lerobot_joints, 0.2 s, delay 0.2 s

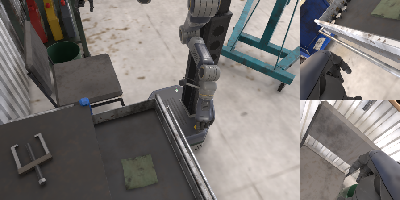R joints 73 37 -56 107 38 -86 -3, 473 -351 939, 1 0 -100, 100 4 1, 35, tips 15 12 125, 15 81 125, 7 44 74, -10 40 66, -21 39 60. L joints 70 -29 11 119 18 -54 -19, 153 451 779, 2 2 -100, -43 -90 -3, 33, tips 15 -14 125, 15 -79 126, 6 -43 74, -10 -40 66, -21 -39 60. Torso joints 593. Camera 544 932 1664, -21 -60 -77, -94 33 0
{"right_j1.pos": 72.6, "right_j2.pos": 36.9, "right_j3.pos": -55.8, "right_j4.pos": 106.7, "right_j5.pos": 38.3, "right_j6.pos": -85.8, "right_j7.pos": -2.6, "right_grip.pos": 37, "right_thumb_x.pos": 15.4, "right_thumb_y.pos": 12.1, "right_thumb_z.pos": 124.6, "right_index_x.pos": 15.3, "right_index_y.pos": 81.4, "right_index_z.pos": 125.3, "right_middle_x.pos": 6.6, "right_middle_y.pos": 43.7, "right_middle_z.pos": 73.7, "right_ring_x.pos": -9.8, "right_ring_y.pos": 40.4, "right_ring_z.pos": 66.4, "right_little_x.pos": -21.4, "right_little_y.pos": 39.3, "right_little_z.pos": 59.8, "left_j1.pos": 70.1, "left_j2.pos": -28.6, "left_j3.pos": 10.9, "left_j4.pos": 118.9, "left_j5.pos": 17.7, "left_j6.pos": -53.9, "left_j7.pos": -18.9, "left_grip.pos": 34, "left_thumb_x.pos": 15.0, "left_thumb_y.pos": -13.8, "left_thumb_z.pos": 124.5, "left_index_x.pos": 15.3, "left_index_y.pos": -79.3, "left_index_z.pos": 125.7, "left_middle_x.pos": 6.4, "left_middle_y.pos": -43.3, "left_middle_z.pos": 74.0, "left_ring_x.pos": -10.0, "left_ring_y.pos": -40.1, "left_ring_z.pos": 66.2, "left_little_x.pos": -21.0, "left_little_y.pos": -38.8, "left_little_z.pos": 59.8, "t1.pos": 592.7}

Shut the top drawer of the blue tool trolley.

{"right_j1.pos": 72.6, "right_j2.pos": 36.9, "right_j3.pos": -55.8, "right_j4.pos": 106.7, "right_j5.pos": 38.3, "right_j6.pos": -85.8, "right_j7.pos": -2.6, "right_grip.pos": 37, "right_thumb_x.pos": 15.4, "right_thumb_y.pos": 12.5, "right_thumb_z.pos": 124.5, "right_index_x.pos": 15.3, "right_index_y.pos": 81.6, "right_index_z.pos": 125.3, "right_middle_x.pos": 6.5, "right_middle_y.pos": 43.8, "right_middle_z.pos": 73.8, "right_ring_x.pos": -9.8, "right_ring_y.pos": 40.6, "right_ring_z.pos": 66.3, "right_little_x.pos": -21.4, "right_little_y.pos": 39.3, "right_little_z.pos": 60.0, "left_j1.pos": 69.3, "left_j2.pos": -27.9, "left_j3.pos": 10.5, "left_j4.pos": 110.0, "left_j5.pos": 17.4, "left_j6.pos": -46.8, "left_j7.pos": -20.4, "left_grip.pos": 34, "left_thumb_x.pos": 15.3, "left_thumb_y.pos": -13.4, "left_thumb_z.pos": 124.2, "left_index_x.pos": 15.3, "left_index_y.pos": -79.3, "left_index_z.pos": 125.7, "left_middle_x.pos": 6.4, "left_middle_y.pos": -43.8, "left_middle_z.pos": 73.3, "left_ring_x.pos": -10.0, "left_ring_y.pos": -40.2, "left_ring_z.pos": 65.8, "left_little_x.pos": -20.7, "left_little_y.pos": -38.8, "left_little_z.pos": 59.7, "t1.pos": 592.9}
